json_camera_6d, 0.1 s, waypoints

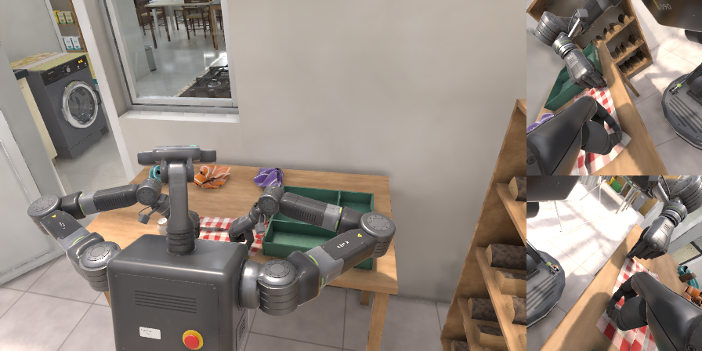R -66 242 1185, 7 85 53, -98 -3 18, 0, tips 16 41 122, 17 55 124, 6 45 63, -10 43 56, -22 42 51. L -242 225 1208, 6 84 53, -99 -2 15, 0, tips 16 -39 123, 17 -53 124, 7 -45 63, -10 -43 56, -22 -42 51. Base. Camera 1605, -6 -84 -53
{"right": {"position": [-0.066, 0.242, 1.185], "rotation": [-0.170, 0.533, -0.829, -0.983, -0.029, 0.183], "gripper": 0.000, "thumb": [0.016, 0.041, 0.122], "index": [0.017, 0.055, 0.124], "middle": [0.006, 0.045, 0.063], "ring": [-0.010, 0.043, 0.056], "little": [-0.022, 0.042, 0.051]}, "left": {"position": [-0.242, 0.225, 1.208], "rotation": [-0.132, 0.537, -0.833, -0.989, -0.018, 0.145], "gripper": 0.000, "thumb": [0.016, -0.039, 0.123], "index": [0.017, -0.053, 0.124], "middle": [0.007, -0.045, 0.063], "ring": [-0.010, -0.043, 0.056], "little": [-0.022, -0.042, 0.051]}, "base": [0.000, 0.000, 0.000]}

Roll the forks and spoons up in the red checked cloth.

{"right": {"position": [-0.066, 0.242, 1.185], "rotation": [-0.167, 0.538, -0.826, -0.984, -0.033, 0.178], "gripper": 0.000, "thumb": [0.018, 0.064, 0.111], "index": [0.021, 0.034, 0.112], "middle": [0.006, 0.045, 0.063], "ring": [-0.010, 0.043, 0.056], "little": [-0.022, 0.042, 0.051]}, "left": {"position": [-0.241, 0.222, 1.206], "rotation": [-0.132, 0.537, -0.833, -0.989, -0.018, 0.145], "gripper": 0.000, "thumb": [0.019, -0.066, 0.111], "index": [0.022, -0.029, 0.112], "middle": [0.007, -0.045, 0.063], "ring": [-0.010, -0.041, 0.057], "little": [-0.022, -0.042, 0.051]}, "base": [0.000, 0.000, 0.000]}
